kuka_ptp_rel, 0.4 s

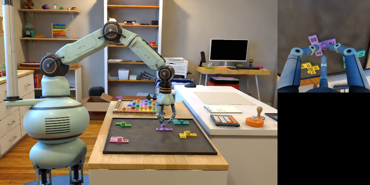R joints 118 59 77 13 50 -63, -332 -536 775, 1 0 -100, 45 -89 0, 31, tips 0 -23 146, 21 12 146, -20 12 146. Torso joints 191. Base. Camera -1521 -6 1197, 93 -30 -21, -30 -95 2

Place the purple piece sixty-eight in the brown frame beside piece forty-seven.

PTP_REL {A1 -0.46, A2 2.14, A3 -0.37, A4 0.41, A5 -1.82, A6 -0.12}
GRIP(18.4)
SET_thumb({thumb_x 0.0, thumb_y 3.8, thumb_z 1.6})
SET_index({index_x -2.8, index_y -0.9, index_z 1.6})
SET_middle({middle_x 1.0, middle_y -0.9, middle_z 1.6})
